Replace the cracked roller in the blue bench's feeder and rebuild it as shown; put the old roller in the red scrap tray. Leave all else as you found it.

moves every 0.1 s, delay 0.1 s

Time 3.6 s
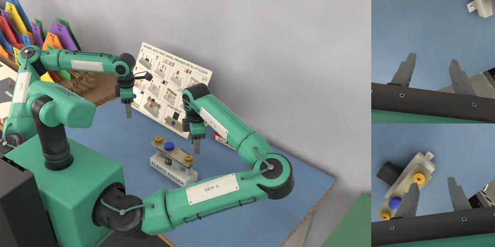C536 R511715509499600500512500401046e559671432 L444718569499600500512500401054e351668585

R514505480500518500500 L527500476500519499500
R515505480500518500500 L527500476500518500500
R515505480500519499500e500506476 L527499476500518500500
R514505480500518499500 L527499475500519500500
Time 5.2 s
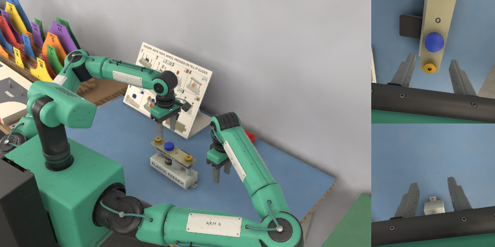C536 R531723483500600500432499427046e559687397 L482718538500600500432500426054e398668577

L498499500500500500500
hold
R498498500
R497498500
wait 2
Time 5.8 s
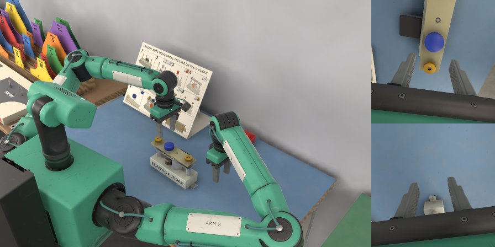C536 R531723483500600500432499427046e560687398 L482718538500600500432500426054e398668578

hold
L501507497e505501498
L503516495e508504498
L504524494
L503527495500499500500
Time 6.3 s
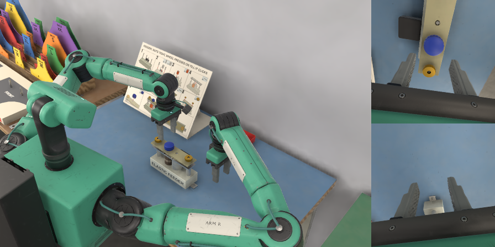C536 R531723483500600500432500426046e559687398 L483721537500600500432500426054e399669577

L501525497
L499519499
L499510499
hold
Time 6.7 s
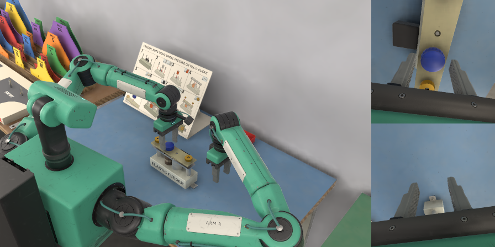C536 R531723483500600500432499426046e559687398 L484732536500600500433500426054e401674578

hold
L498499500
L498500500
L499502500
L499503500500500500460
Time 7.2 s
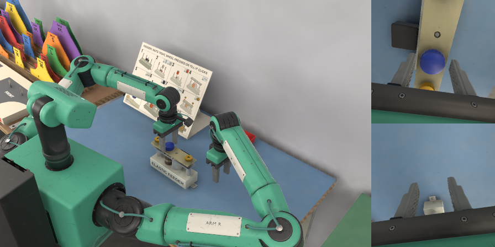C536 R531723483500600500432499426046e559687398 L484733536500600500433500426054e402675578

L499502500500500500460
L499501500500500500460
L498500500500500500490
R498498500 L498499500500500500490
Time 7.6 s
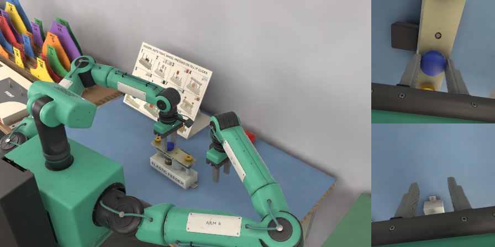C536 R531723483500600500432499426046e560687398 L484734536500600500433500426039e402675578

R495494504 L499494500500500500490
R490490511 L498487500
R481489523e502479527 L498479500e498489497
R473491533 L496472502e495485497
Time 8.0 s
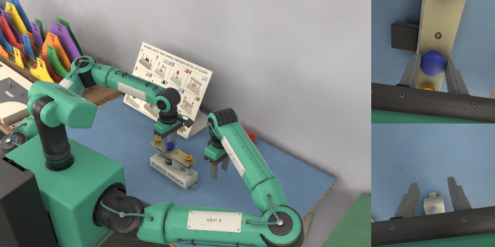C536 R529720486499600500432499427046e560685400 L485732536500600500433500426039e402675578

R468494539501499499500 L486480511
R467498543 L476488522
R466499544 L466494532
R467500542e493481553 L460497536e455504517
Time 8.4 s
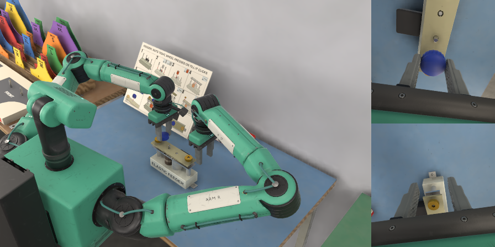C536 R516719503500600500433500426046e560673420 L478724542500600500433500426039e395671580

R470506537e492486547 L458499537e452505516
R475512530e493493540 L459501535e453507514
R484516519e497501527 L464509532e458512512
R493517509501499501500e500505514 L469520528e465516510
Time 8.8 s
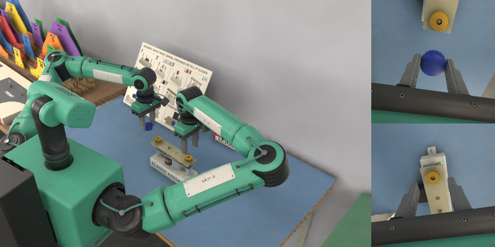C536 R504722517501600500433500426046e556667440 L460725557500600500433500426039e375673586

R498511502 L477534520e475521509
L485545513e485525508
L491551507e493527507
L495551503e498527506
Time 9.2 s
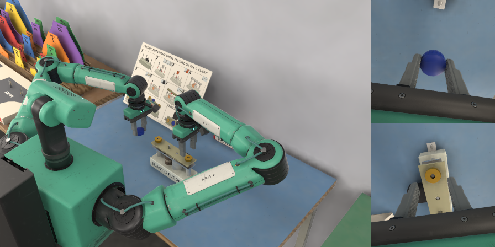C536 R503726519500600500433500426046e556668443 L452741565500600500433500426039e363681590

L497544501e502522504
L499535500
L499526499
L499519499
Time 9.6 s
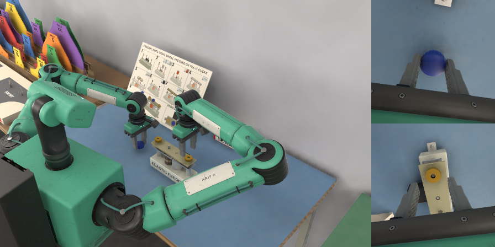C536 R503726519500600501433500426046e556668443 L451759566499600500433500426039e363691592

L499512499
L499508499
L500504499
hold
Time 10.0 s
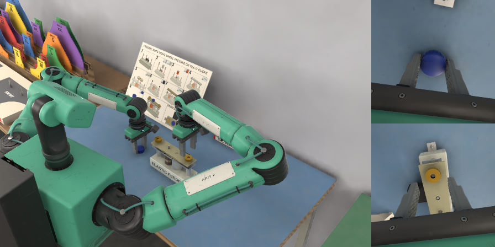C536 R503726518500600501433500426046e556668443 L451763566499600500433500426039e363694592

hold
hold
hold
R500509498
R501518498499501499500
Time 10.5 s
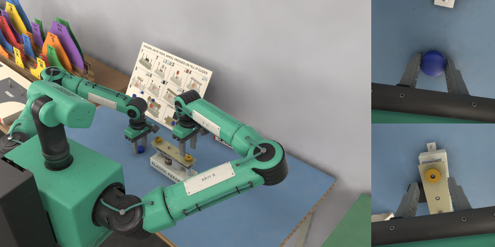C536 R503726519500600501433500426046e556668443 L451763566500600500433500426039e363694592

R501522498
R500519499
R499511499
R499503500
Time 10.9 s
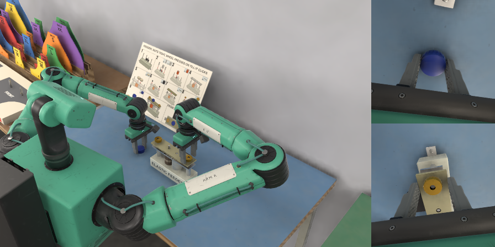C536 R504735518500600500433500426046e558672444 L451763566500600500433500426039e363694592

hold
hold
R500499499501500500460 L499502499500500500515
R500499499501500500460 L499501500
R499499499500500500460
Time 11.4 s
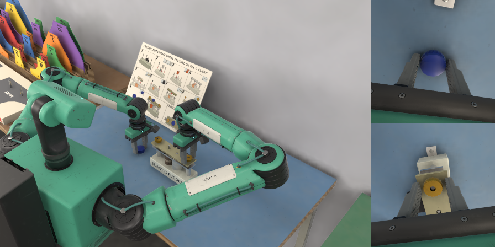C536 R504735518500600500433501426029e558673443 L451764566499600500433499426054e363695592

L499497499
L499489499
R499499500500496500500 L498479500500500500492
R499499500500477500500e501503502 L497464502e495482498
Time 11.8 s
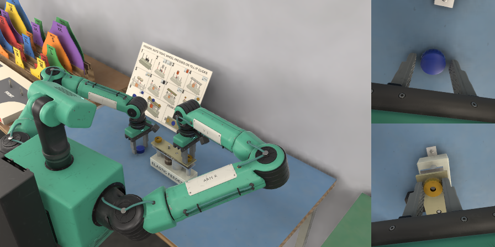C536 R504735518500600500434501425029e558673444 L451760566500600500433500426046e363693592

R499499500499456500500 L494453505e492475496
R499499500499445500500 L488449510
R499499500499446500500e502510504 L483453514
R499499500499462500500 L484464514
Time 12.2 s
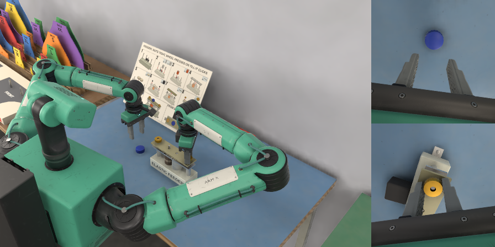C536 R504735518500600500498500400029e559676444 L447740570500600500433500426046e356683590

R499499500499480500517 L489476510
R499499500500492500500 L494488505
hold
hold
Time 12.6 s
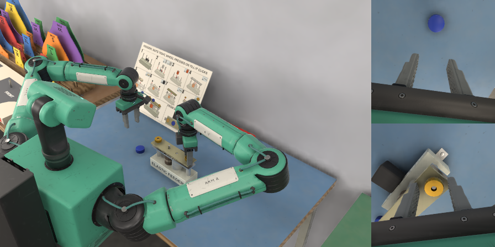C536 R504735518500600501517501401046e559677444 L444734573500600500433499426046e352681589

R498500496499502499500
R489500484499508499500
R482500472500515500500
R487499473501518500500
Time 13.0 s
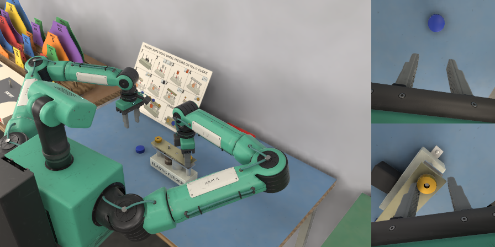C536 R501736515500600501509501400048e559677444 L444734573499600500433499426046e352681589

R500499473499520500500e502497482
R512499483500521500500
R518499494499521500500
R517499502499520500500
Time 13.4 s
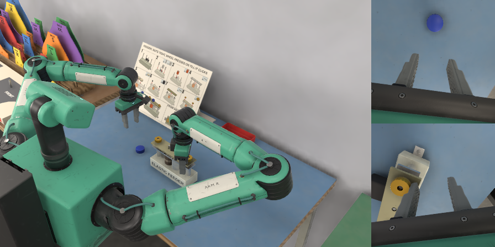C536 R502735506500600500478500402045e560676435 L444734572499600500433500426046e353681589

R513499507500519500500 L499500501
R509500514501520499500
R503500520501520499500
R492500520501519500500e494490520
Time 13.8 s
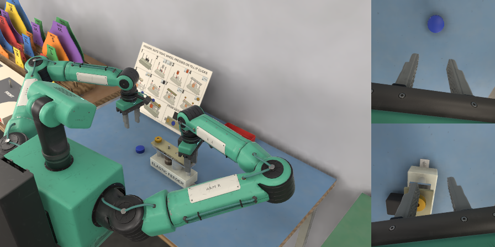C536 R506735509500600499455500411046e560676435 L444734572499600500433499426046e353681589

R483500519501517500500
R477499515500514500500
R477499511500510501500
R478499501500505501500
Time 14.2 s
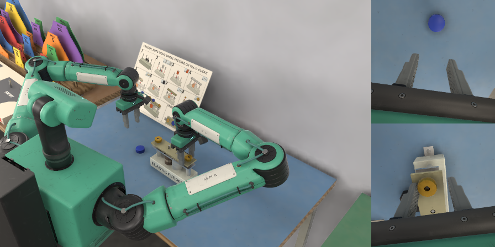C536 R501735518501600500435501424047e557672444 L444734573499600500433499426046e352681589

R479499490
R485499480
R495499477
R507499479
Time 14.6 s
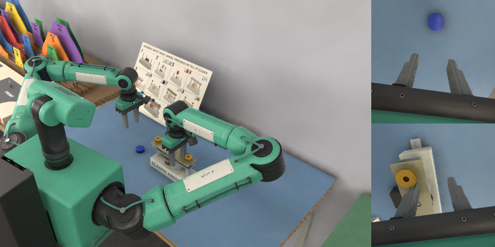C536 R493735514500600500434501425045e556670447 L443734573500600500433500426046e352681589

R517499482
R521500489
R521500497e504504484
R520500508e502502494
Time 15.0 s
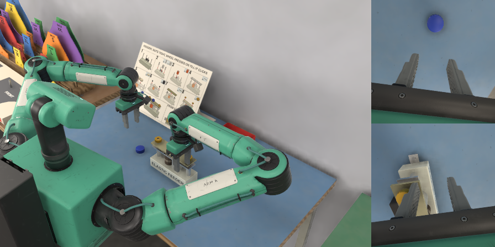C536 R500735507500600499433499426045e559673437 L444733572499600500433500426046e352681589

R516500517e500501505
R503500521e498498515
R490500521
R480500517
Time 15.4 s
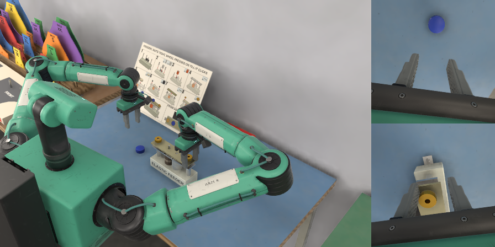C536 R504735515500600500432500427046e558672441 L444734573499600500433499426046e353681589

R477499511
R478499501
R479499490500500501500
R486499480
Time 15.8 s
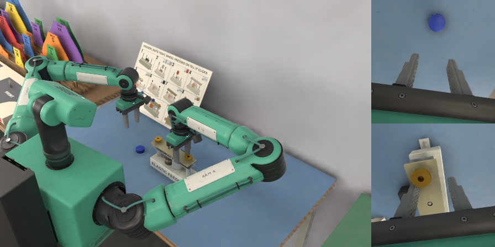C536 R497735519501600500433501426046e556671448 L444734573499600500433499426046e352681589

R496499477
R507499479
R517499482e505504478
R522499489e504504479
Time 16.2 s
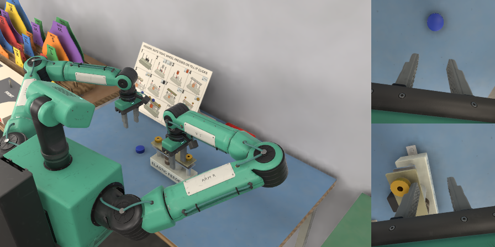C536 R495734510500600500433500426045e557671443 L443734572500600500433500426046e352681589

R522499497
R520500508
R514500518
R502500521
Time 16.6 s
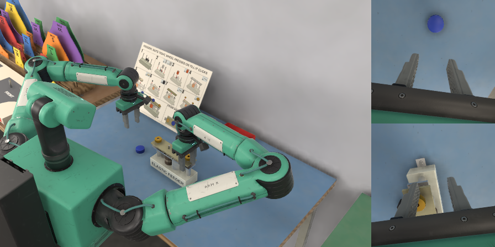C536 R504734509500600500432499427046e559673436 L444734572499600500433499426046e353681589

R489500521
R480499516
R479499510
R480499500
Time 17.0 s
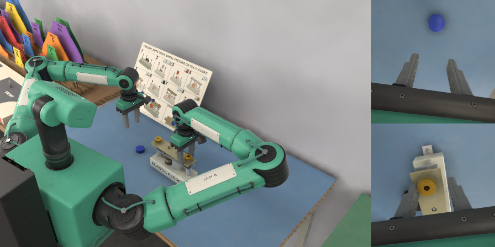C536 R501734518501600500432500427047e557672444 L444734573499600500433499426046e352681589

R480499490e496494507
R486499481
R496499478
R508500479
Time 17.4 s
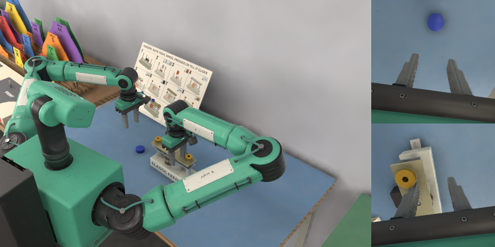C536 R493734513500600500433500426045e556670445 L443734572500600500433500426046e352681589

R517500483
R520499490
R520499498
R519499509
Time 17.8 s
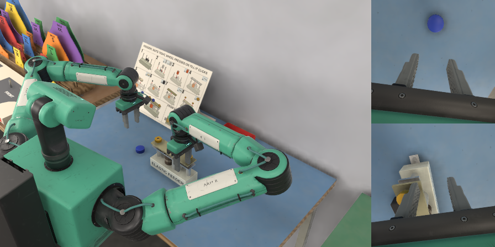C536 R499734507499600499433499426045e558672438 L444734572499600500433500426046e352681589

R514499518
R505499525e497496517
R496498527
R494498517
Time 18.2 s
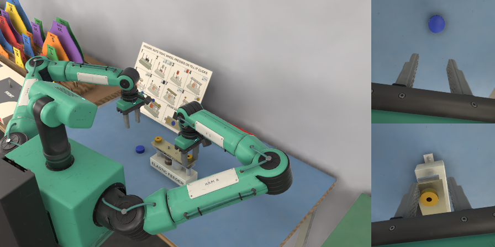C536 R504734517500600499432500427046e558672442 L444734573499600500433499426046e352681589

hold
hold
R501499499501500500460
R500499500500500500460
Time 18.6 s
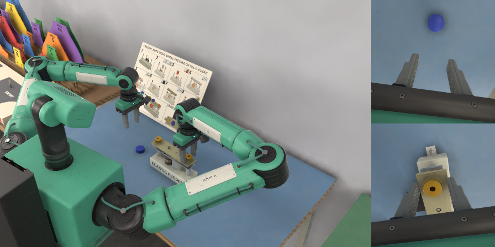C536 R504734518500600500432500426046e557672444 L444734572499600500433499426046e352681589

R499499500500500500461
hold
R499499499500496500500
R499499499500476500500
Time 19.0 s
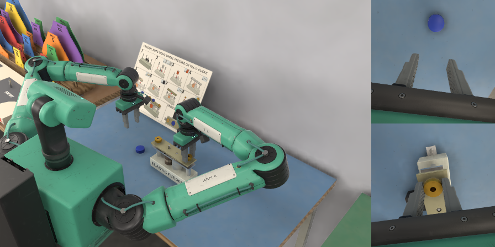C536 R504734518500600500433500426028e558672443 L444734573499600500433499426046e352681589

R499498499500459499500
R499497499500469499500e501504502
R499496500500488500500
R499496500
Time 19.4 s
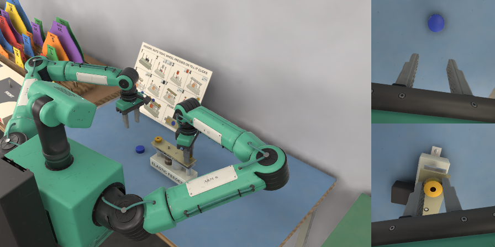C536 R504733518500600500468500405028e558674444 L444734573499600500433499426046e352681589

hold
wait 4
L498499499
hold
L499498499
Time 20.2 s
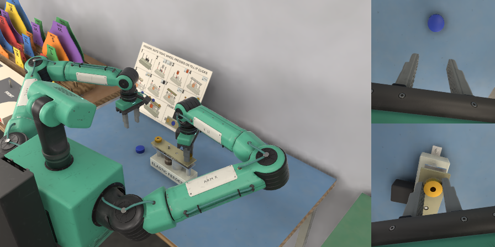C536 R504733518500600500468500405028e558674444 L444734572499600500433499426046e352681589

hold
hold
R500491499 L502492496
R501483497 L507485492
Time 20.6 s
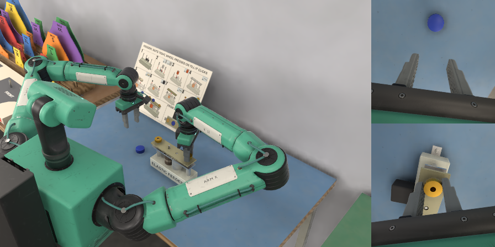C536 R504733518500600500468500405028e558674444 L443733572499600500433499426046e352681589

R507482491500502500500 L518483482
R516487483500506500500 L529486471e536486496
R527492474500510500500 L537491465e544486494
R534497467500514500500 L539495462e548489492
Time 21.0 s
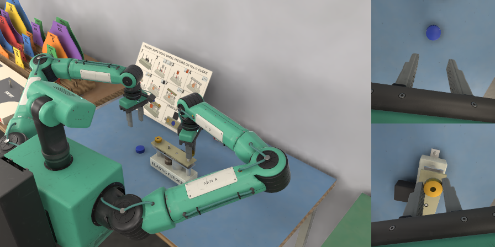C536 R509726514500600500463500407028e560674434 L453727564499600500433499426046e366675588

R537502464500517500500 L538498462
R536505465500517500500 L535500465
R531512469499517499500e501517459 L528507472
R526520474499516499500 L519513481
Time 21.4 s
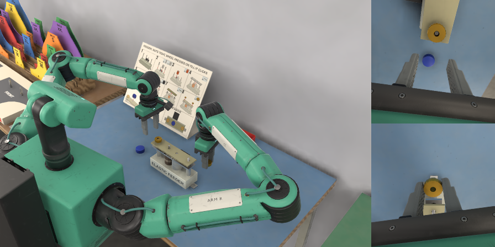C536 R523728501499600501445500417028e562680418 L467727551499600500433499426046e381673585

R521530479500510499500 L508517491
R517540482 L501517497
R512547487 L499511499
R507548493500500500500e501516491
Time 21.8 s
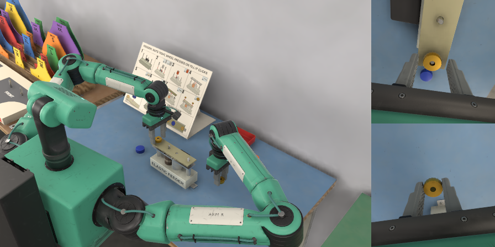C536 R533740492500600500433500426028e562689404 L473733546499600500433499426046e388676584

R503541497e501510499
R500533499e501506503
R499525499e501506503
R499517500 L498498500e500497499
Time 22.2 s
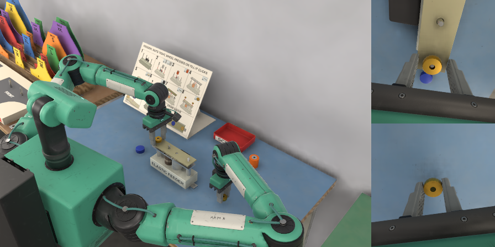C536 R535759490500600500433500426028e562694402 L473735546499600500433499426046e389677584

R499511500
R499507500
R499503500
hold
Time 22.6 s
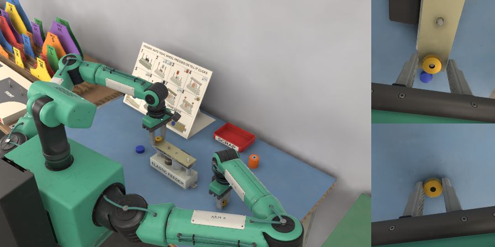C536 R535765489500600500433500426028e562696402 L473734546499600500433499426046e388676584

hold
hold
R499501500500500500518 L499499500
L499498501500500499460
L499498501500500499460
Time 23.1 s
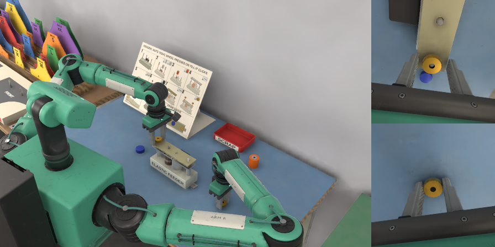C536 R535765489500600500433500426041e562696402 L473734546499600500433499426046e388676584

L499498500500500500461
hold
R498497500 L498499499500496500500
R499490500 L498499499500477500500
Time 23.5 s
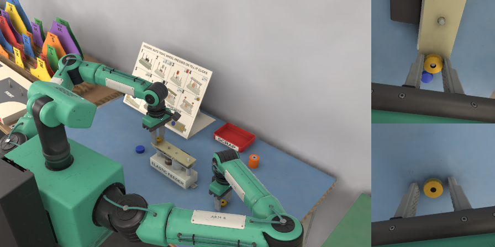C536 R535765490500600500433500426046e562696403 L473734546500600500435500424029e388676584

R499480499500500500517 L498499499500456500500e500489496
R498465499 L498499499500445500500
R498454499 L498499499500447500500
R499448500 L499499499500462500500e501490496
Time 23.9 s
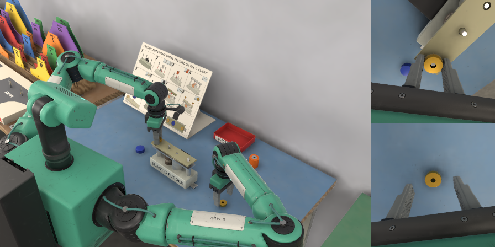C536 R535755490500600500433500426063e562694401 L473734546500600500490500401029e388672583

R499450500 L499499499500480500517
R498460499 L499499499500493500500
R498473499 L499499500500498500500
R499487500
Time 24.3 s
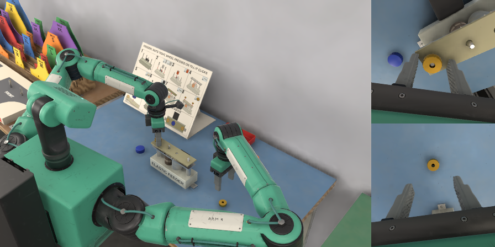C536 R535735489500600500433500426063e561689401 L473734546499600500517500401046e388669582

R499495500
L498499500
L500499502500502500500
L508499515500508499500
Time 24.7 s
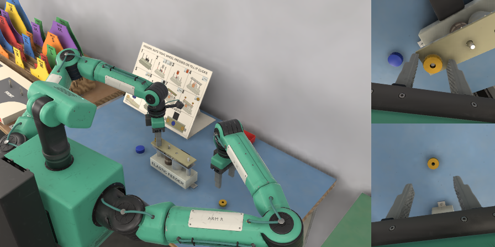C536 R535734489500600500433500426063e561689402 L473734546499600500517500401046e388669582

L516499527500515499500
L511500527500518500500
L499500528502518500500
L485500517501520500500e489503505
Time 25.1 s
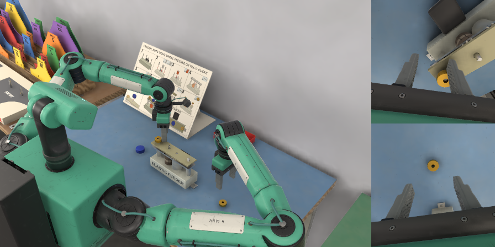C536 R536735489499600500432500426063e561689401 L479734554500600499496499400046e390673583

L479500506501520501500
L482500496501520501500
L487499492501520501500
L491499485500520501500
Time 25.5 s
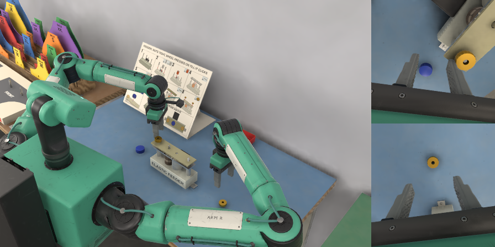C536 R535734490500600500433500426063e561689402 L472734557500600500466500406045e383675585

L496499480499520500500
L505499479499519500500
L514499480500518499500e520501494
L520499482500515499500e521500493
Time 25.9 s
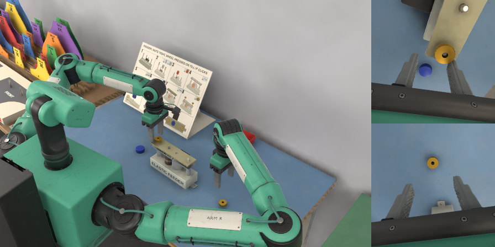C536 R534734490500600500433500426063e561689401 L471734550499600500443499418047e385676585

L521499487500510499500e521501493
L520499497500505499500
L518499509
L511499519
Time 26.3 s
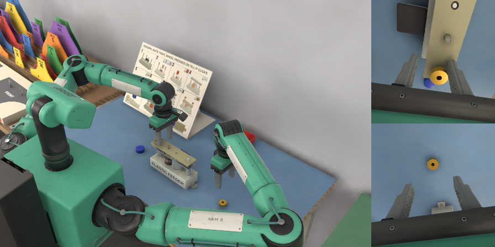C536 R535734489500600500433500426063e561689401 L480734545499600499433499426046e394676582

L502499523
L491500522
L480500519501501501500
R496498500500500499500 L476500510
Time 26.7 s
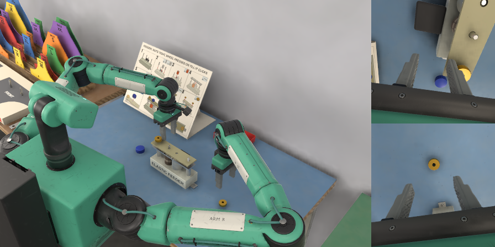C536 R536735490500600500433500426063e561689402 L482734554500600500433500425045e393677583

L477500501e485498504
L480500489
L486500482
R500499499 L497500479
